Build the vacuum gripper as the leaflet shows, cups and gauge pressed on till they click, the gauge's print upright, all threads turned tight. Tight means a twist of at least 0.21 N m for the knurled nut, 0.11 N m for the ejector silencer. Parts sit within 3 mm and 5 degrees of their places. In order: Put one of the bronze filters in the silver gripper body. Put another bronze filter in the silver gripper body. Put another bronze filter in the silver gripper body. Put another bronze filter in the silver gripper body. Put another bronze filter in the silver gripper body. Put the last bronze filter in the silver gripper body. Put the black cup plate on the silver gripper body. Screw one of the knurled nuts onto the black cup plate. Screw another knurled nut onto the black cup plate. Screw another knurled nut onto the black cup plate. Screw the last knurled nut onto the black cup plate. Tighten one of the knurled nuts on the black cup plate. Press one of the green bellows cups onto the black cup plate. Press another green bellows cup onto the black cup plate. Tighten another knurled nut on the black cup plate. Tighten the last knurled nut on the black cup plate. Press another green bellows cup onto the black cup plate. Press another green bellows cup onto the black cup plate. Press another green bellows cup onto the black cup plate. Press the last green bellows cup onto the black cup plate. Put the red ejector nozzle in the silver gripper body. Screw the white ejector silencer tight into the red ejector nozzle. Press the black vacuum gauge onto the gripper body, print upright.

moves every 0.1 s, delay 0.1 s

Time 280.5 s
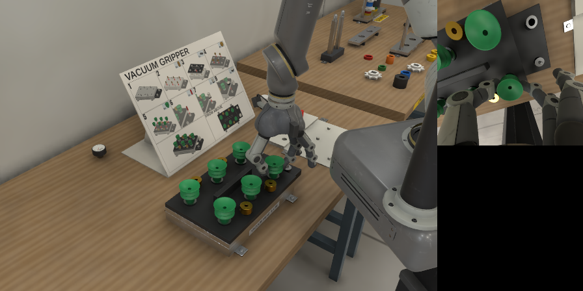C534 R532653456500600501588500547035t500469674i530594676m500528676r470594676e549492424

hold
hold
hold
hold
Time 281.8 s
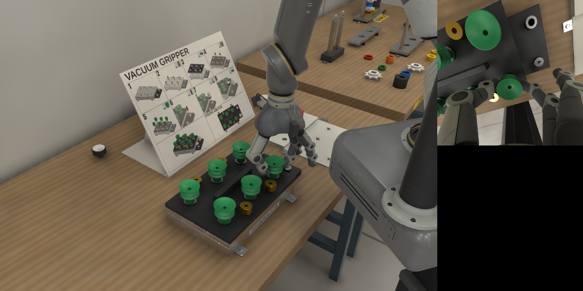C534 R532653456500600500588499548038t500467675i530594676m500528677r470594676e550492423

Rt500497500m500503500
R500501500t500494500i500506497m500507500r500506498
Rt500488501i500516491m500512501r500518491
R500498500t500490501i500517491m500510501r500520489
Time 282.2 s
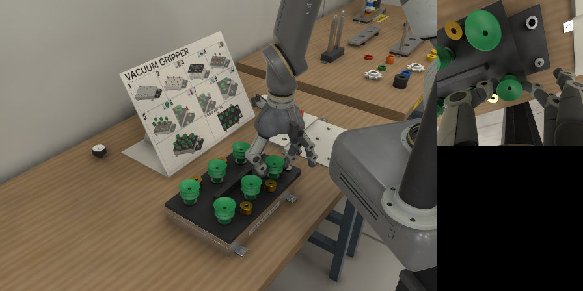C534 R532653456500600500588500548047t500463675i530597675m500534677r470598675e549492423

R500488500t500495501i500516490r500518488
R500478500i500514491m500502500r500514489
R502475503500499500500i500512491r500510492
R504478509500498500500i500509493r500507495
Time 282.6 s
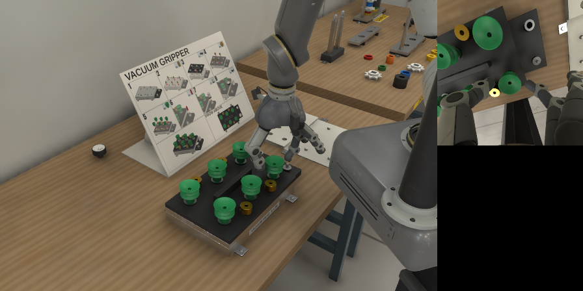C534 R532647456500600500588500548062t500456676i530618663m500542678r470619661e553489419

R507485522500495499500
R512492534500493499500r500501499
R516497545499491500500i500501499
R519499553500489500500i500501499r500502498
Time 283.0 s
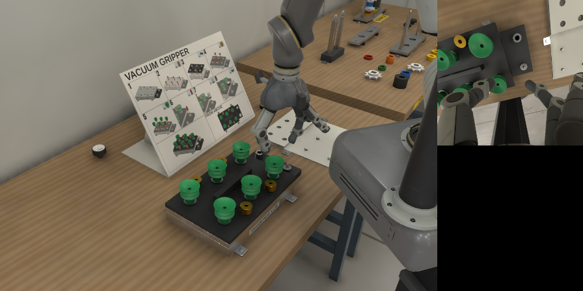C534 R536641468500600500583499555062t500456676i530624658m500542678r470623659e558487420

R520500555500488500500r500504496
R520500555500488500500
R520500556500489500500
R520500556501489500500
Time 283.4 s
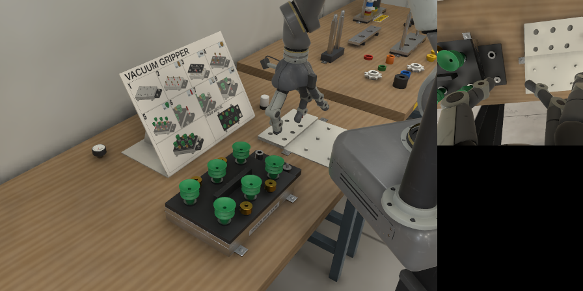C534 R545640492500600500572500570062t500456676i530625657m500542678r470622659e560491434

R521500555501488500500
R521501555501488500500
R520503555500488500500
R520506555500489500500
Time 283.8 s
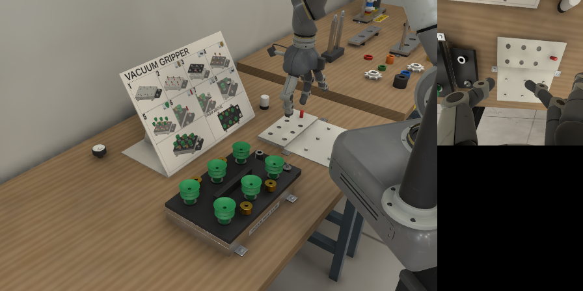C534 R555641517500600500558500582062t500456676i530625657m500542678r470622659e562497450

R519511554501489500500
R518516551501489500500
R515521541501491501500
R512524532501494501500
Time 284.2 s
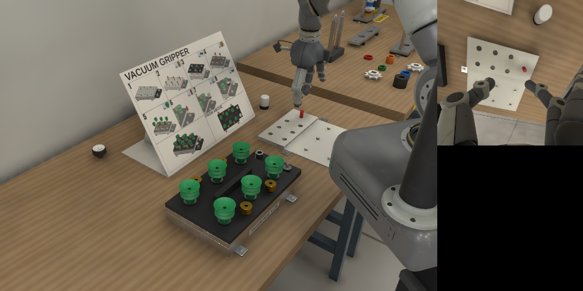C534 R563647540501600499543501590062t500456676i530625657m500542678r470622659e566509466

R507522521501496500500
R504518512
R501510504502499500500
hold
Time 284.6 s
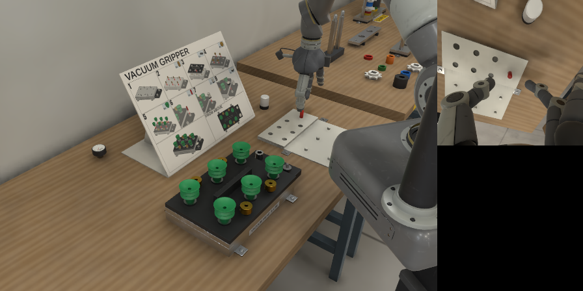C534 R566656549500600499538501593062t500456676i530625657m500542678r470622659e568519476

hold
R499499500500500500500
hold
R500500500
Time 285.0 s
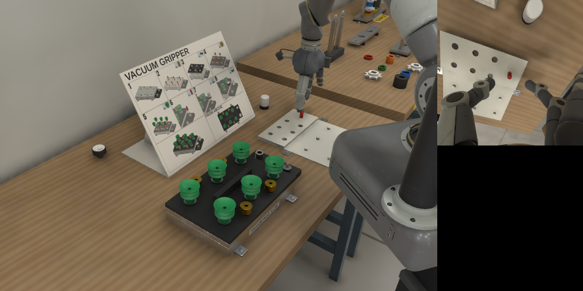C534 R566656549500600500537500593062t500456676i530625657m500542678r470622659e568519476

R501501500t500504500m500496500r500503497
R500507500t500505500m500495500
R500513500m500495500
R500515500t500505500m500495500r500503497
R500514500t500505500m500495500
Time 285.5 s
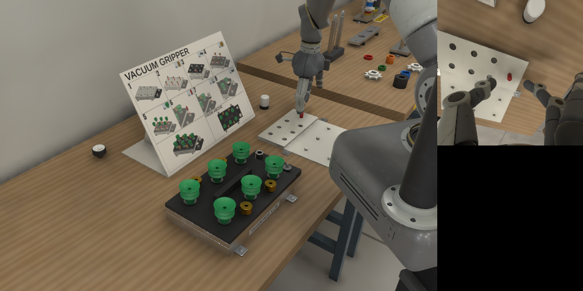C534 R566659549500600500537500593055t500460676i530625657m500538678r470621660e568521477

R500511500t500505500m500495500
R500509500t500505500m500495500
Rt500505500m500495500
R500501500t500505500m500495500
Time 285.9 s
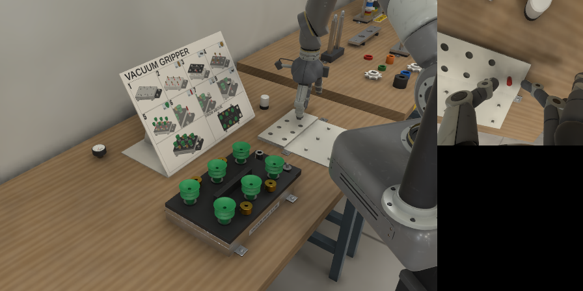C534 R566664549500600500537500593044t500465676i530625657m500532678r470621661e568525479

Rt500505500m500495500
Rt500505500m500495500
Rt500505500m500495500
Rt500505500m500495500
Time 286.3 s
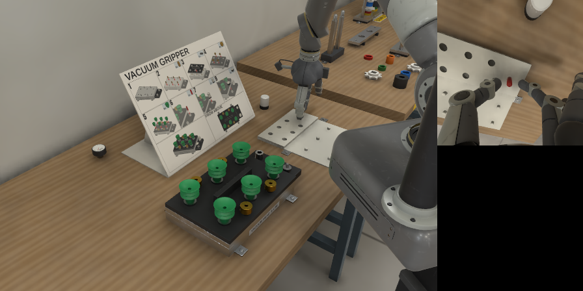C534 R566664549500600500537500593033t500470676i530625657m500527678r470621661e568525479

Rt500505500m500495500
Rt500505500m500495500
Rt500505500m500495500
Rt500505500m500495500
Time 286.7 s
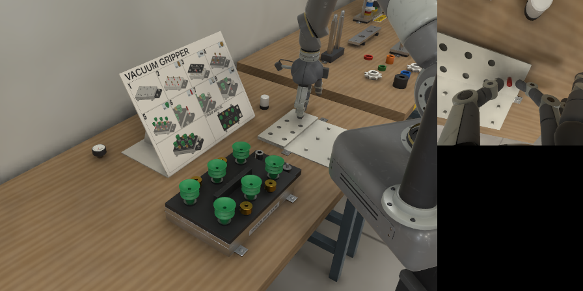C534 R566664549500600500537500593021t500476676i530625657m500521678r470621661e568525479

Rt500504500m500495500
Rt500504500m500495500
Rt500504500m500496500
Rt500504500
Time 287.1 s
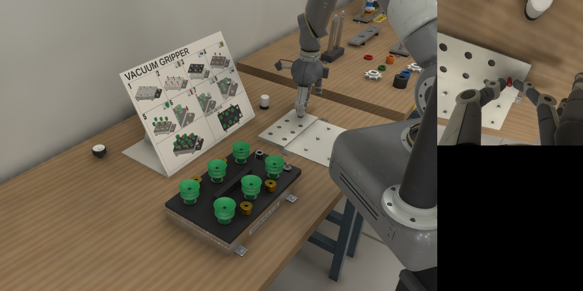C534 R566664549500600500537500593011t500481676i530625657m500515678r470621661e568525479

Rt500503499i500499501m500493497r500503497
Rt500507497i500495504m500486494r500499500
R500496499t500511495i500493506m500479490r500496503
R500485499i500493506r500494505
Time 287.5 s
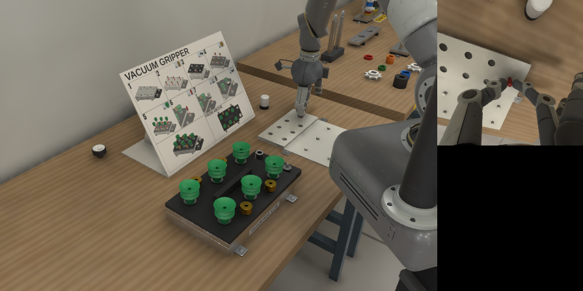C534 R566664549500600500537500593007t500483676i530624658m500513678r470619662e568525479

R497476495t500512495i500492506m500480491r500495504
R490473484i500492506r500496503
R482475473500499501500i500492506
R475482461500498500500i500492505r500497502
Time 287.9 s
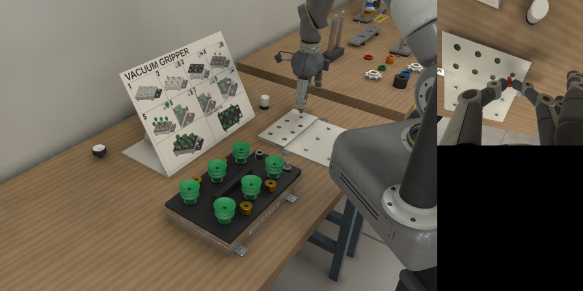C534 R564655546500600500537500593006t500483675i530614666m500513678r470611668e567517474

R471489453499498500500i500492505
R467495451499498500500
R467498451499498500500i500493504r500499500
R468500450499498500500
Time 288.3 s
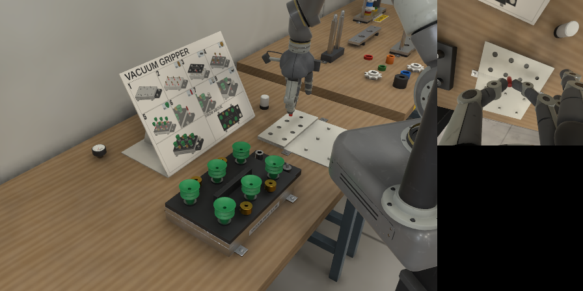C534 R551650526499600501535500594006t500483675i530605671m500513678r470608670e562506461

R469500450500498500500r500498501
R468500451500498500500i500497501r500494503
R470501454499498500500
R474503460499498500500i500498501r500494503
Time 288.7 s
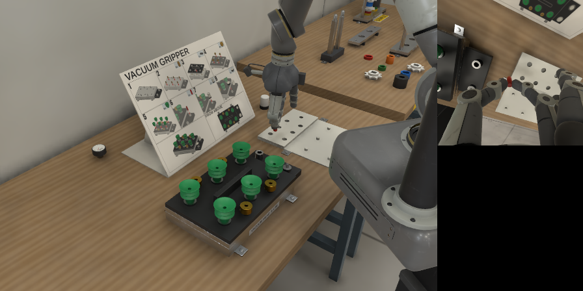C534 R537650504499600501532499595006t500483675i530600675m500513678r470606671e556500449

R479505468i500496501r500495503
R484507476r500495502
R490506484499499500500
R496503493
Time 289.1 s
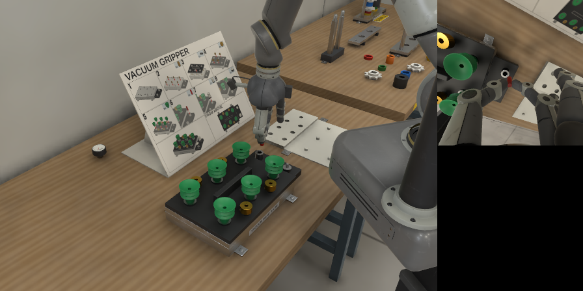C534 R527652489500600501530500595006t500483675i530595676m500513678r470599675e551499442

Rr500498501
hold
hold
R500501500501500500500
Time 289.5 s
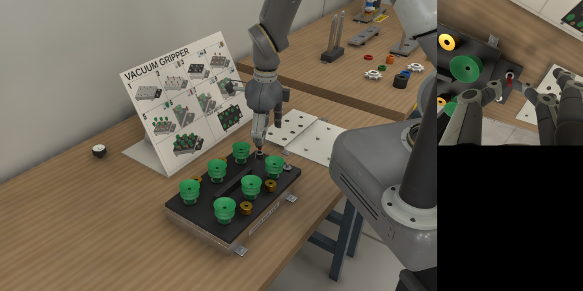C534 R526653488500600500529500596006t500483675i530594676m500513678r470595676e550499442

R499503500503500500500
R499504500503500499500
R500504500502500499500
R500505500
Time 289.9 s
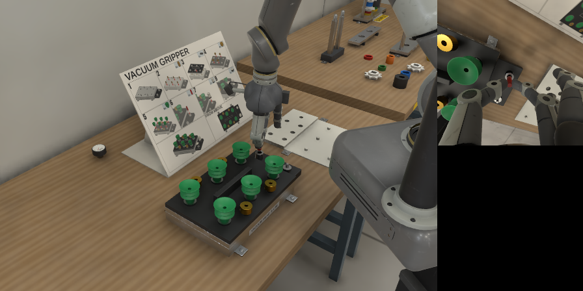C534 R526654488500600503529497596006t500483675i530594676m500513678r470595676e549500441

R501505500
R501505500
R500505500
R500505500
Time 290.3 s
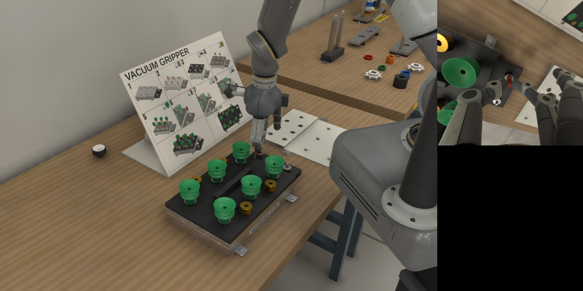C534 R526656488501600504529496596006t500483675i530594676m500513678r470595676e548501441

R500504500
R500504500
R500505500
R500505500
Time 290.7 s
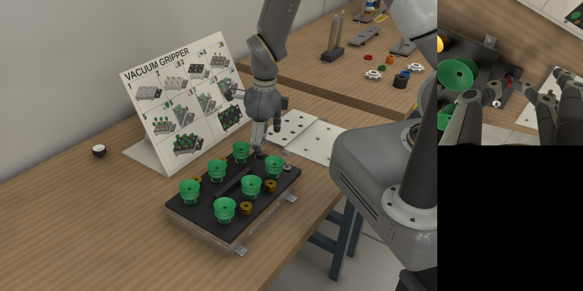C534 R526658488501600504529496596006t500483675i530594676m500513678r470595676e547502443

R500504500
R500503500
R500502500
hold
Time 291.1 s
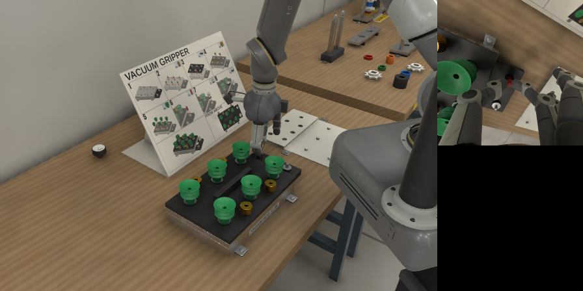C534 R526660488501600503529497596006t500483675i530594676m500513678r470595676e546503444

hold
Rt500510496m500483493
R500500501500499500500t500504498m500493497
Rt500499500m500501500
Rt500498500m500502500
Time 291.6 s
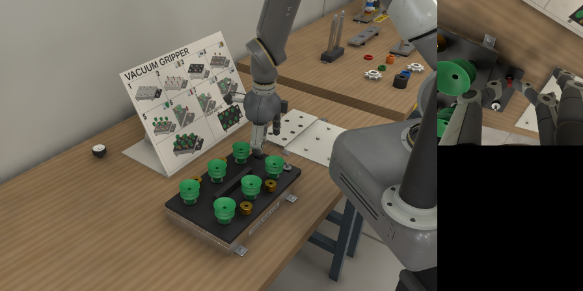C534 R526660488501600503528497596007t500483675i530594676m500513678r470595676e546504444

Rt500497500m500503500
R500498500t500496500m500503500
R501488500t500489500i500512494m500511500r500512494
R502477501t500482500i500520489m500519500r500517491
